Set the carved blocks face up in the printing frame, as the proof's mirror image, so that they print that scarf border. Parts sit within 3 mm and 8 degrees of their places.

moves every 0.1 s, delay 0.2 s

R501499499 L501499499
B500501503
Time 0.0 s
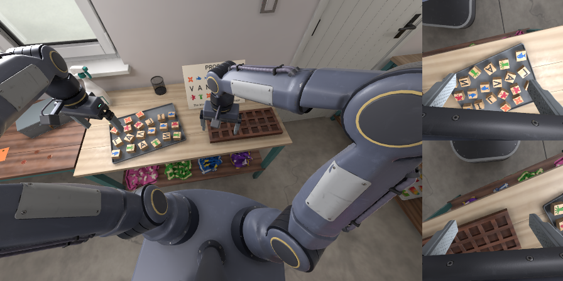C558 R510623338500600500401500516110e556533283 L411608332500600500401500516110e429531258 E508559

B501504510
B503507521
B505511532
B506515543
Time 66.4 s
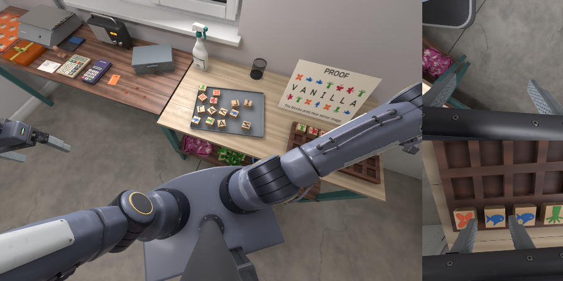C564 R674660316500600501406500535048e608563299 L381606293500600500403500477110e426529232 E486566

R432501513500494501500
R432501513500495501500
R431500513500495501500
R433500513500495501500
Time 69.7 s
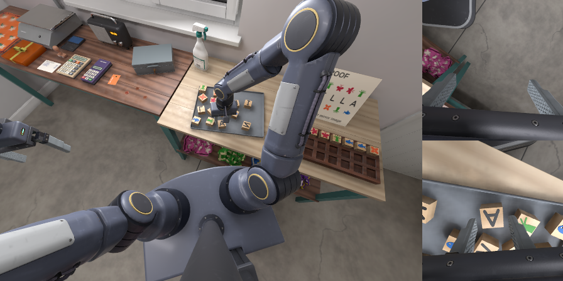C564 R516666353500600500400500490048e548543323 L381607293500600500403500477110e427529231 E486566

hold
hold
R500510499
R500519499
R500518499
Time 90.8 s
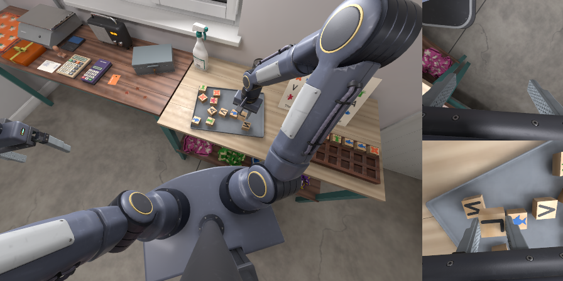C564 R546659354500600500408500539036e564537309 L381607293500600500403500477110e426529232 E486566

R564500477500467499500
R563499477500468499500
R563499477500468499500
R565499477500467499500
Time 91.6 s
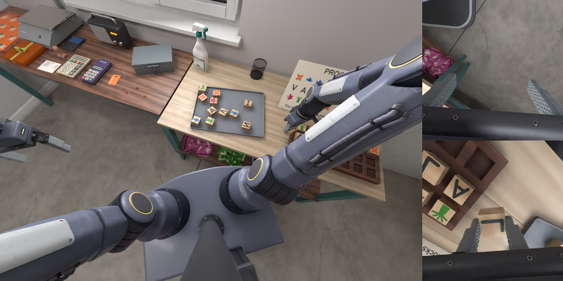C564 R595659336499600500410499457036e579536294 L381607293500600500403500477110e426529232 E486566

R562500478500468499500
R553502480500471500500
R542504484500475500500
R529507489500483500500
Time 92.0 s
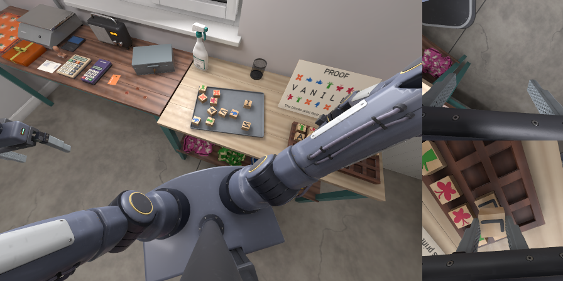C564 R621659326500600500438500422036e585539293 L381606293500600500403500477110e426529232 E486566

R518508493500490499500
R508506497500495499500
hold
hold
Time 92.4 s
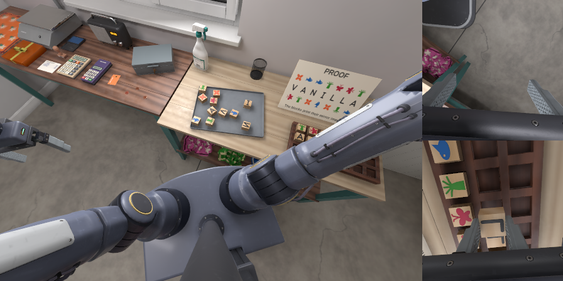C564 R634662321500600500460500409036e592544293 L381606293500600500403500477110e426529232 E486566

hold
hold
R499499499
R498499499
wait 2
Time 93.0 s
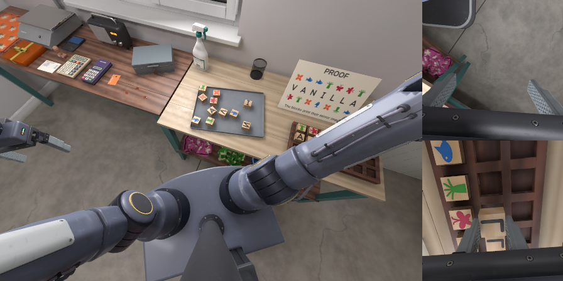C564 R635662321500600500461500408036e592544293 L381606293500600500403500477110e426529232 E486566

hold
R499506500
R498512500
R498515500
R500511500
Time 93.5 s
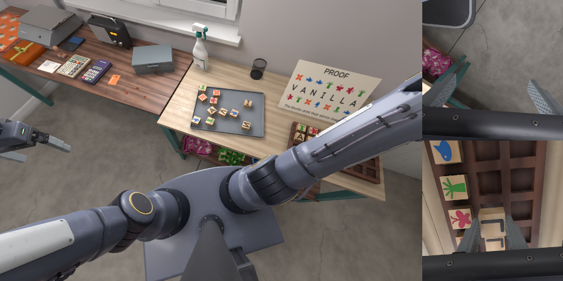C564 R634664321500600500461500408036e593545294 L381606293500600500403500477110e426529232 E486566

R500509499
R500508499
R499507499
R500504500501500500510
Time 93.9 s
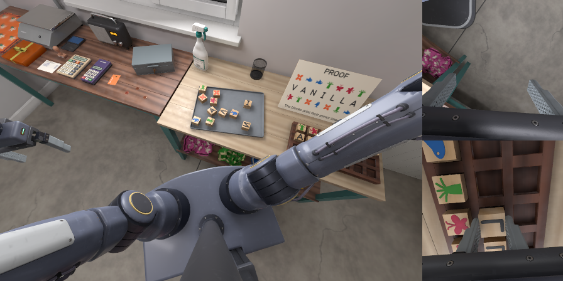C564 R634668321500600500461500408036e595547295 L381606293500600500403500477110e426529232 E486566

R500501500501500500506
hold
hold
R500498499
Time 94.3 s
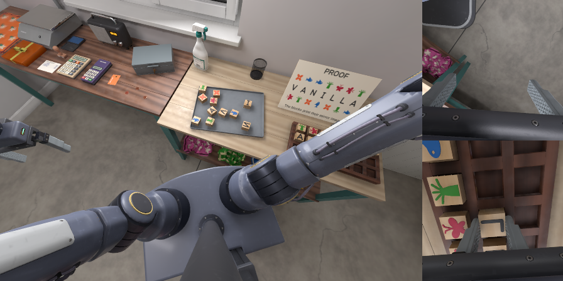C564 R634670321500600500461500408042e596548296 L381606293500600500403500477110e426529232 E486566

R500490499
R499481500
R495476503500501500500
R490478506500503500507
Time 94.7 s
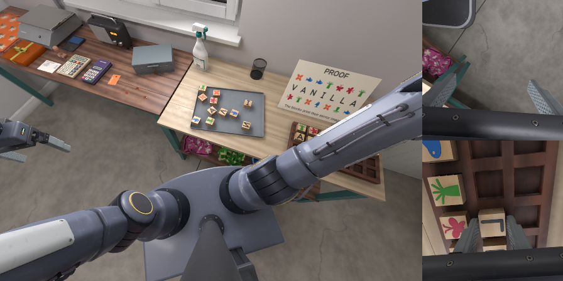C564 R634669321500600500461500408042e596547295 L381606293500600500403500477110e426529232 E486566

R479483514500509500500
R468490523500516500500
R457496532500522501500
R452499535500525501500
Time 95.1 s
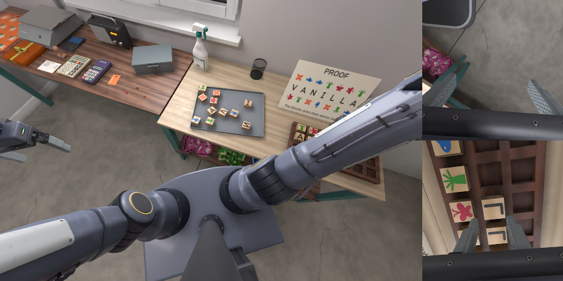C564 R630661324500600500456501410042e590542293 L381606293500600500403500477110e426529232 E486566

R449500537500526500500
R447501539500527500500
R448501538500527500500
R448501538500528501500
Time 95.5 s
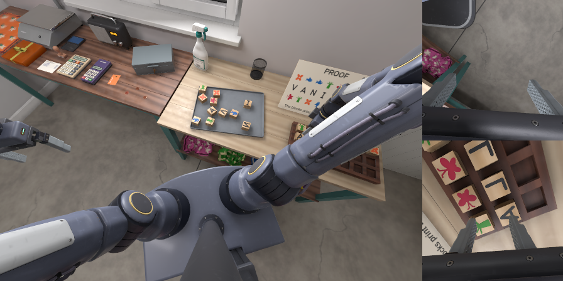C564 R611660339500600500429500429049e584540298 L381606293500600500403500477110e426529232 E486566

R448500538500528501500
R449501538500527500500
R447501539500527500500
R447501539500528500500
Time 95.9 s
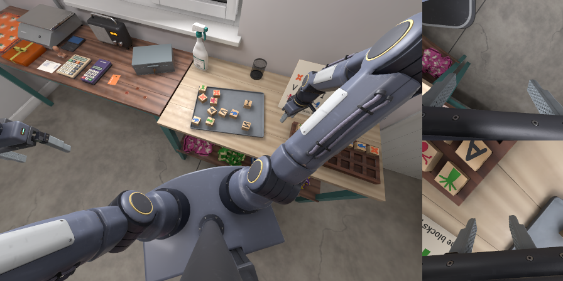C564 R591661354500600500408500460049e578541307 L381606293500600500403500477110e426529232 E486566

R448500538500528500500
R450501536501527500500
R455503532501524501500
R464507526501521501500
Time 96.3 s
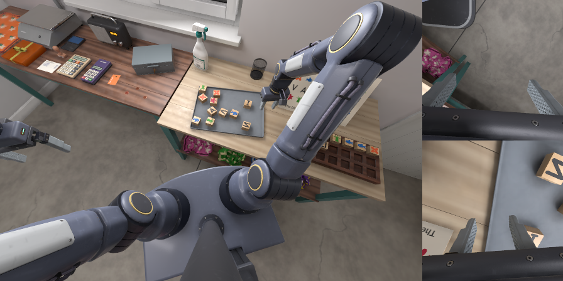C564 R570661371501600499400500497049e567544319 L381607293500600500403500477110e426529231 E486566

R474510519500516500500
R483512512500510500500
R493507505
hold
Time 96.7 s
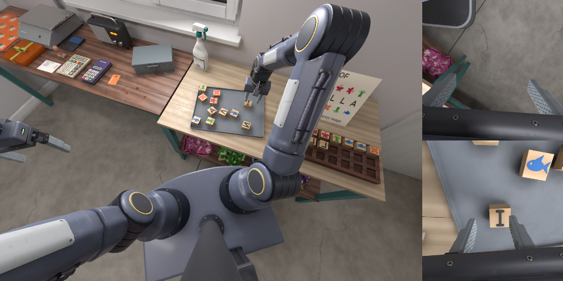C564 R555664383500600500404500527049e557549329 L381607293500600500403500477110e427529231 E486566

hold
R500500499
R500502499
R500510499500501500500
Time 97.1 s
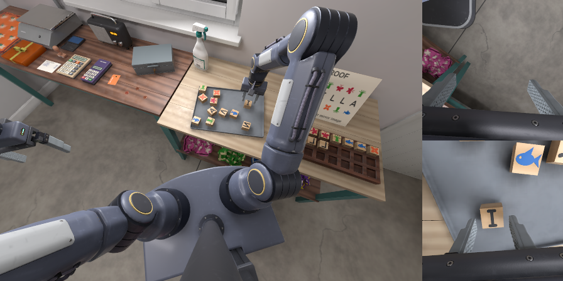C564 R553666384500600500405500530049e556550331 L381607293500600500403500477110e427529231 E486566

R501519499
R501517499
R500509499501500500482
R500502499
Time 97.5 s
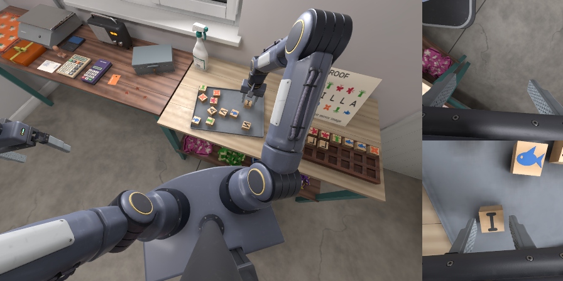C564 R553671384500600500405500531049e555553334 L381607293500600500403500477110e427529231 E486566

hold
hold
hold
hold
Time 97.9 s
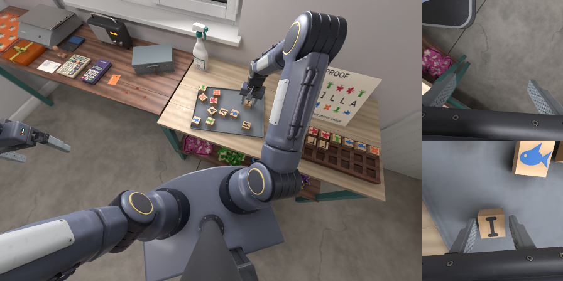C564 R553673384500600500405500531045e555553334 L381607293500600500403500477110e427529231 E486566

R500498500
R500489500500500500493
R501479499
R502471498
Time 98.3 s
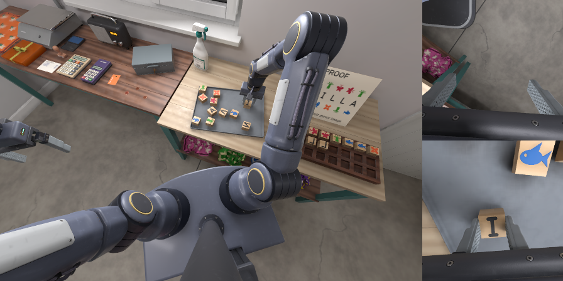C564 R553672384500600500405500531036e555553334 L381607293500600500403500477110e427529231 E486566

R504471496
R513477490
R524485483
R538492473500501500500
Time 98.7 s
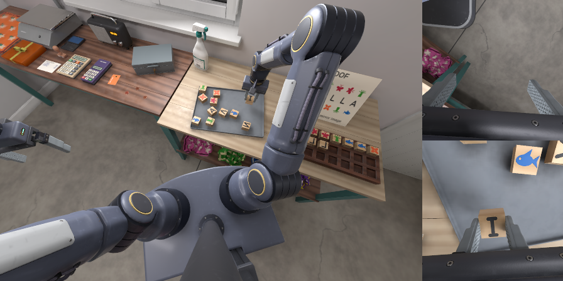C564 R554662383500600501405500531036e556548328 L381607293500600500403500477110e427529231 E486566

R547497467
R552499463499502500500
R555499461
R557499460500501500500
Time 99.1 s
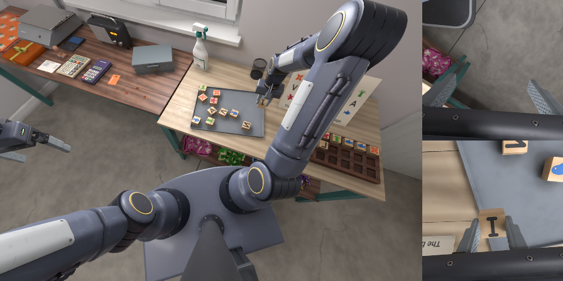C564 R569659372500600501405500532036e563543320 L381607293500600500403500477110e426529231 E486566

R556500460500501500500
R556500460500502500500
R556500460
R557499460500501499500
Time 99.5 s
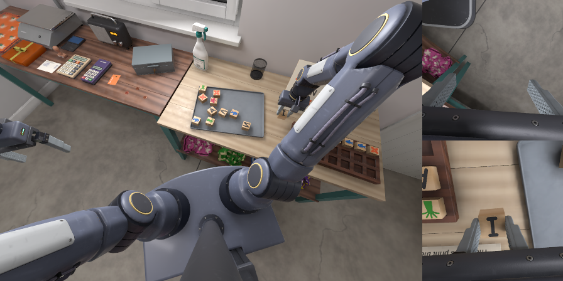C564 R592659356500600500406500534036e573540310 L381606293500600500403500477110e426529232 E486566

R557499459500501499500
R557499460500502500500
R557499460
R556499461500501500500
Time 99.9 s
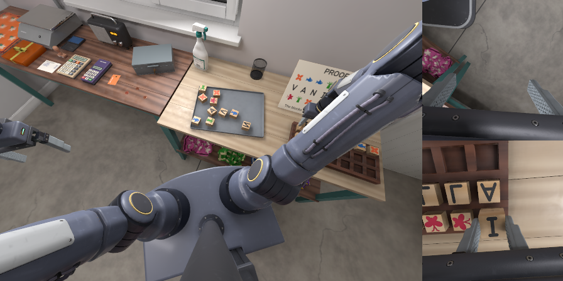C564 R618659337500600500407500536036e582540302 L381606293500600500403500477110e426529232 E486566

R556500460499501499500
R548502465500501499500
R538505472500501499500
R525507482
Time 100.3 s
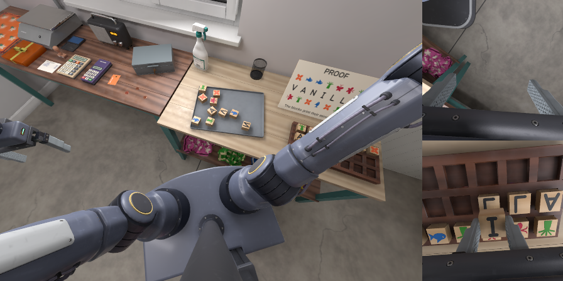C564 R639659321500600500407500538036e589544299 L381606293500600500403500477110e426529232 E486566

R516508489
R507506495
hold
hold
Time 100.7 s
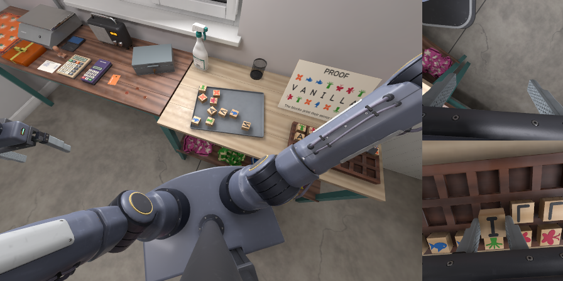C564 R647662316500600500408500539036e594548300 L381606293500600500403500477110e426529232 E486566

hold
R499505499
R499512499
R499514499
R499511500
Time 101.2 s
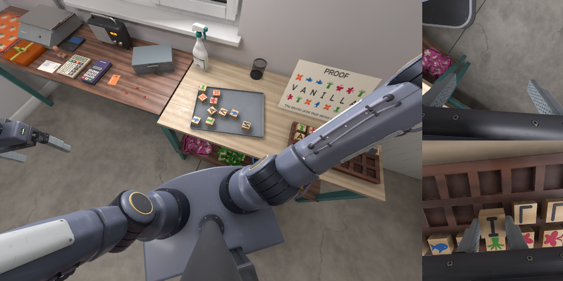C564 R647664315500600500408500538036e595549301 L381606293500600500403500477110e426529232 E486566

R499509500
R500508500
R500506499
R500504499500500500510
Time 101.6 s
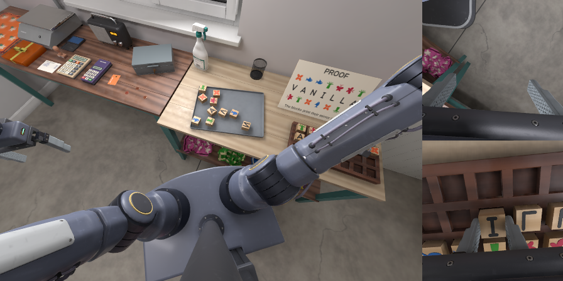C564 R646669316500600500408500539036e597551302 L381606293500600500403500477110e426529232 E486566

R499501499500500500506
hold
hold
R500498500
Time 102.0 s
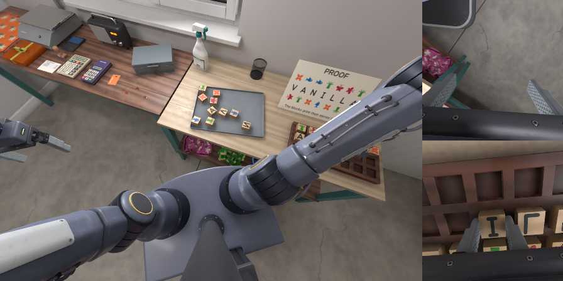C564 R647670315500600500408500539039e598552302 L381606293500600500403500477110e426529232 E486566

R500490499
R499481500
R495476501
R488478503500500500507
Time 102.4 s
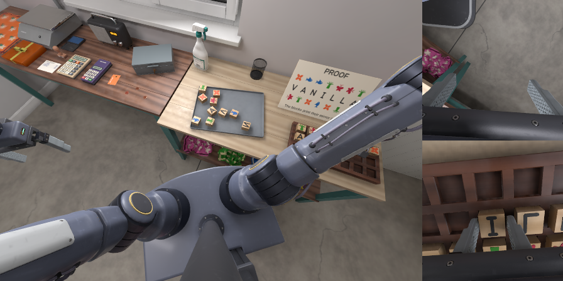C564 R646669315500600500408500539042e597551302 L381606293500600500403500477110e426529232 E486566

R475483507
R461490512
R448496517
R441499519
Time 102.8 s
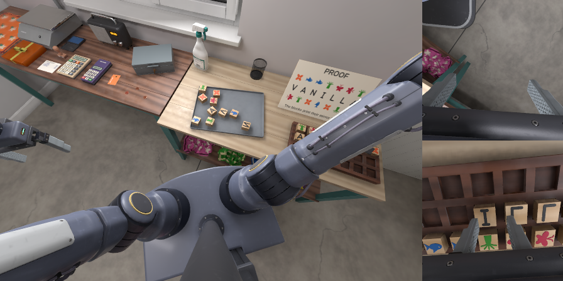C564 R640660318500600500408500538042e588543299 L381606293500600500403500477110e426529232 E486566

R436500520
R437501519
R436501520
R436501521500499501500
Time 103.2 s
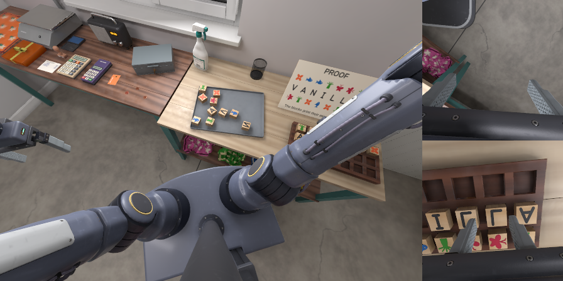C564 R619660325501600500408501538049e582538297 L381606293500600500403500477110e426529232 E486566

R437501520
R438501520
R438501519
R436501520
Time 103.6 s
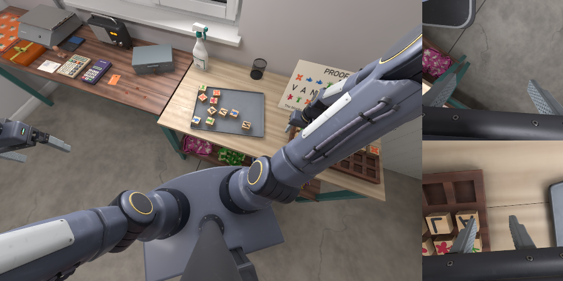C564 R590661335500600500407500537049e574535298 L381607293500600500403500477110e426529232 E486566

R437500520
R437501520
R445504517e480505521
R456507514e482506521
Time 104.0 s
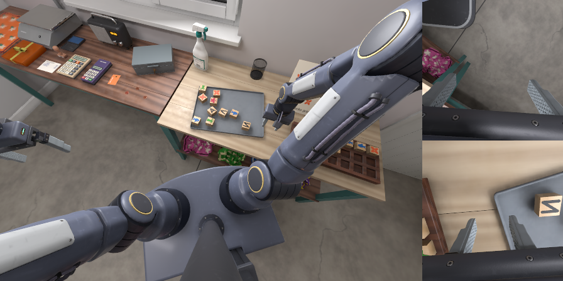C564 R565661344500600499407501537049e565535306 L381607293500600500403500477110e426529232 E486566

R469510510e485507520
R480511507
R490508502
R497503500
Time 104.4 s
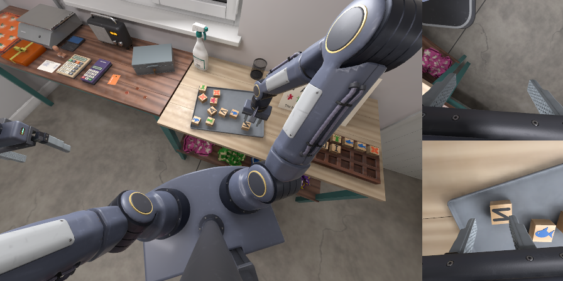C564 R549664350500600500407500538049e560537312 L381606293500600500403500477110e427529231 E486566

hold
hold
hold
hold
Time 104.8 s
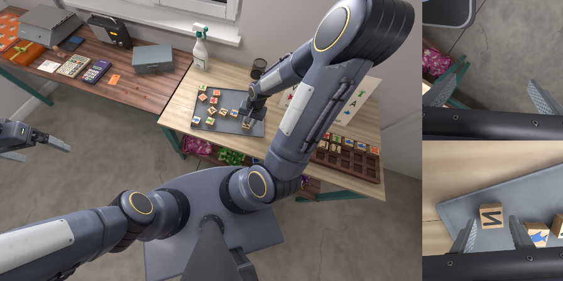C564 R546666350500600500407500538049e558538315 L381606293500600500403500477110e427529231 E486566

R501499499
hold
hold
R501500499
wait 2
R501510499500499500500
R500519499
R500518500
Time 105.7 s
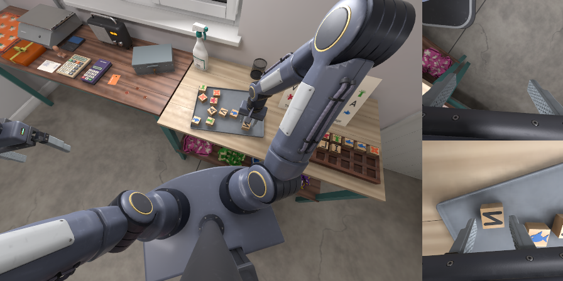C564 R547666350500600500407500538049e558538315 L381606293500600500403500477110e426529231 E486566

R500510500501500500482
hold
hold
hold
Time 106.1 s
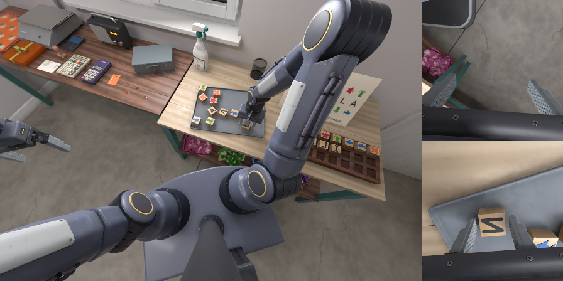C564 R547672350500600500407500537049e557542321 L381606293500600500403500477110e426529231 E486566

hold
hold
R500498499
R501489499500500500493
R501479499
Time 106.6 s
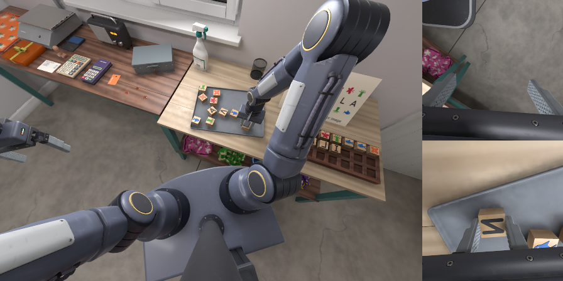C564 R547673350500600500407500537036e556542321 L381606293500600500403500477110e426529231 E486566

R502472499
R504471498500501500500
R514477495500505500500
R526485491500511500500
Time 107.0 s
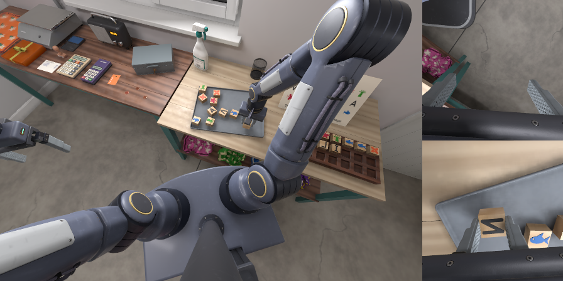C564 R547664350500600500407500537036e559537312 L381606293500600500403500477110e427529231 E486566

R540492486500517500500
R548497483500521500500
R556499481500524500500
R558500480500524500500
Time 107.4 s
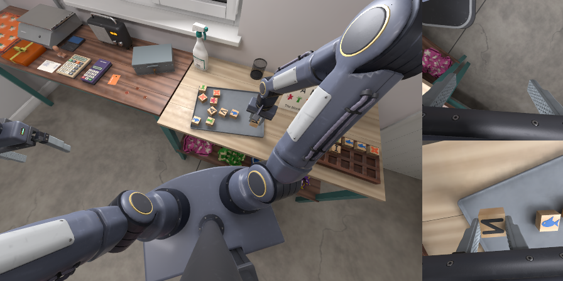C564 R556659347500600500413500549036e564534305 L381606293500600500403500477110e426529232 E486566

R561500479500524500500
R562500479500524499500
R561499479499523499500
R560499480500523500500
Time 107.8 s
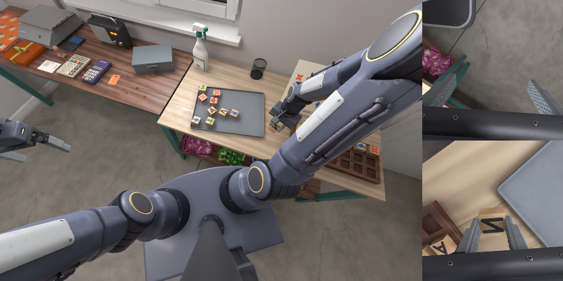C564 R579659339499600500434499575036e570534298 L381606293500600500403500477110e426529232 E486566

R561499480500524500500
R560500480500524499500
R559500480500523499500
R559500479500523500500
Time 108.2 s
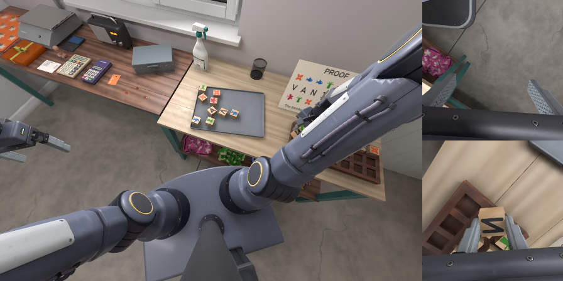C564 R607659329499600500467500594036e576536298 L381606293500600500403500477110e426529232 E486566

R560499479500523500500
R560499480500523500500
R560500480500523499500
R558500480500523499500
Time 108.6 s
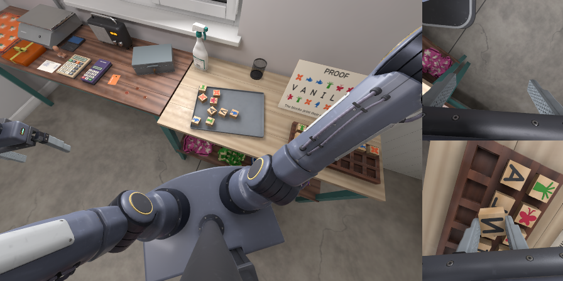C564 R632659320499600500499500600036e584542303 L381606293500600500403500477110e426529232 E486566

R551502482500521499500
R540504486500517500500
R526507491500512500500
R516508494500507499500
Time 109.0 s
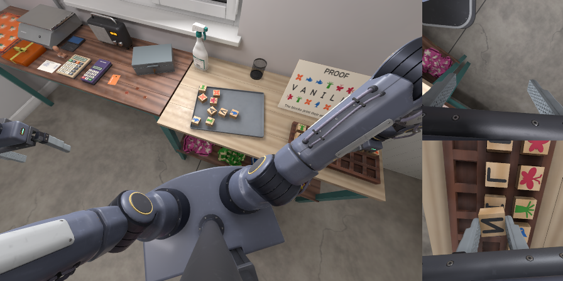C564 R654659312500600500530500595036e595552307 L381606293500600500403500477110e426529232 E486566

R507506497500503499500
hold
hold
hold
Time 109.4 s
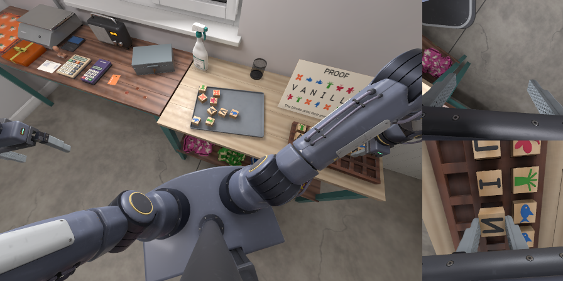C564 R660662310500600500538500592036e598556308 L381606293500600500403500477110e426529232 E486566

hold
hold
R499499500
hold
hold
R499499499
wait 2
R500505499
R500511499
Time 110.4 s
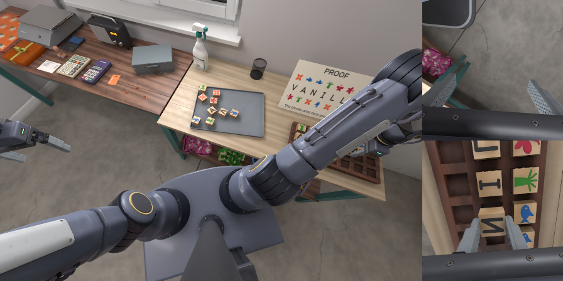C564 R659662310500600500538500592036e598556308 L381606293500600500403500477110e426529232 E486566

R500513499
R500509499
R500508499
R499507500
